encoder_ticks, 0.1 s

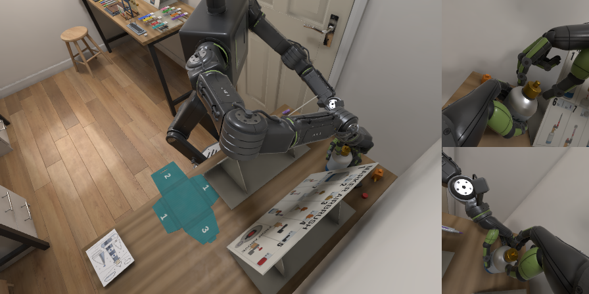R joints 109 58 -124 103 88 -34 14, 516 -242 146, -2 1 -100, 84 54 -1, 39, tips 15 20 125, 24 74 126, 6 73 125, -10 41 66, -21 39 60. L joints 52 -2 -73 53 105 -19 14, 515 -241 69, -30 -86 -42, -94 33 0, 59, tips 15 -10 124, 20 -83 125, 3 -85 125, -12 -84 121, -28 -80 109. Torso joints 434. Base. Camera 297 -790 825, -24 55 -80, 96 27 -9
3285,2707,637,3224,3047,1656,2206,39,15,20,125,24,74,126,6,73,125,-10,41,66,-21,39,60,2634,2022,1222,2655,3242,1831,2208,59,15,-10,124,20,-83,125,3,-85,125,-12,-84,121,-28,-80,109,434,0,0,2048

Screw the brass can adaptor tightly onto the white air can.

3178,2718,779,3148,3244,1585,1840,39,15,19,125,24,74,126,6,73,125,-10,41,65,-21,39,60,2636,2023,1220,2655,3241,1831,2212,44,16,-31,121,21,-72,124,4,-79,124,-12,-82,121,-28,-80,109,433,0,0,2048
